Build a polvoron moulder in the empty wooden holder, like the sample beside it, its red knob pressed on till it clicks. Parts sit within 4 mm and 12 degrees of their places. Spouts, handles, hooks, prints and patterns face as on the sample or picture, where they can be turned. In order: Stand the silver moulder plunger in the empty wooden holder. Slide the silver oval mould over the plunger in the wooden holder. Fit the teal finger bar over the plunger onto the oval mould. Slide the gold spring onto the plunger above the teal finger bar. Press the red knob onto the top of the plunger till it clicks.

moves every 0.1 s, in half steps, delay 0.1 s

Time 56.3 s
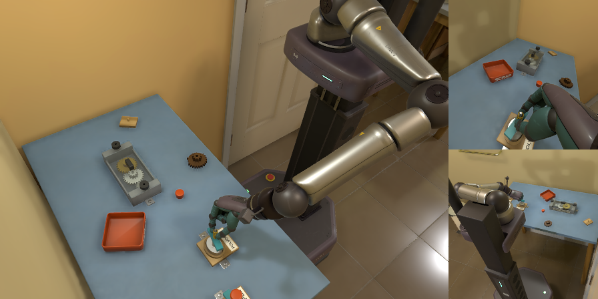C549 R508703358468590471433500574001t516535624i516557626m507545563r490543556l478542550e614612386

Rt500497500i500503500
Rt500495500i500505500
Rt500491500i499509500m500498503r500498504l500498504
Rt500494500i499507500m500497505r500499504l500499503
Rt500497500m500500506r500498507l501498505
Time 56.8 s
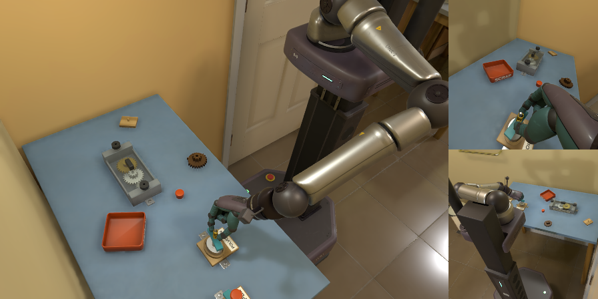C549 R508703358468590471433500574010t515529624i516563626m507544564r490542557l478541551e614612386

Rm500500504r500500504l501499502
Rr500500503l500500502
R502498504m500500502r500500502l500500502
R513502510m500500502r500500502
R526506517r500500502
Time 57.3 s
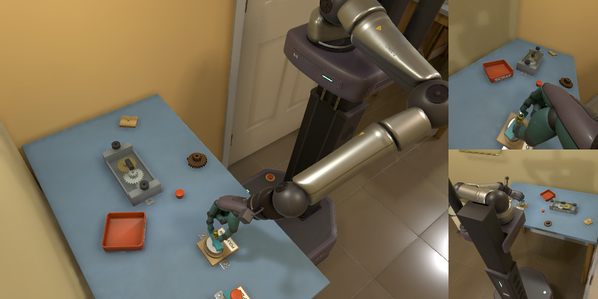C549 R508703358468590471433500574014t515526624i515568626m507543570r490541563l478540556e614612386

R532512520m499500502l500500502
R530518522m499500502r500499501
R518524514m500500502r500499501l501500501
R507524509m500501502l501500501
R494516501
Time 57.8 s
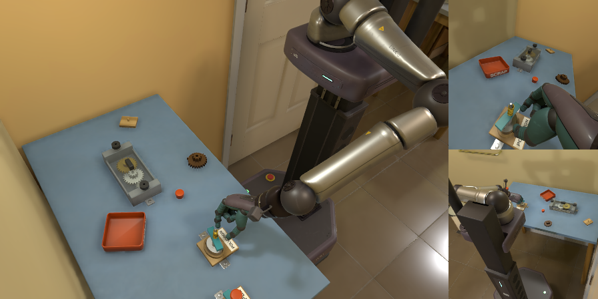C549 R514706361468590471433500574014t515526624i515568626m506543573r490540566l478540559e619614388

R488508499
R486500498
R486498500
hold
hold
